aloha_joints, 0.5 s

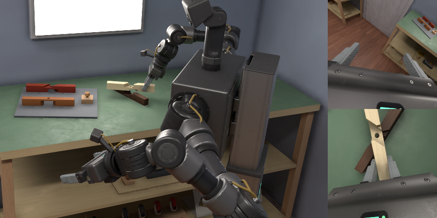R joints 117 90 -116 120 -66 -5 -78, 433 -510 58, 42 12 -90, 29 -96 0, 26. L joints 107 132 -62 130 -65 35 -86, 254 538 271, 81 -32 -50, -32 -94 10, 110. Torso joints 626. Base. Camera -223 1559 983, 23 -87 -43, -95 -29 8
[1.860, 2.311, -1.084, 2.269, -1.139, 0.617, -1.497, 1.00, 2.044, 1.575, -2.022, 2.088, -1.151, -0.088, -1.367, 0.23, 0.626, 0.000, 0.000, 0.000]

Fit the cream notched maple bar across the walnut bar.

[1.861, 2.311, -1.084, 2.269, -1.139, 0.617, -1.497, 1.00, 2.014, 1.574, -2.042, 2.080, -1.104, -0.108, -1.383, 0.00, 0.626, 0.000, 0.000, 0.000]
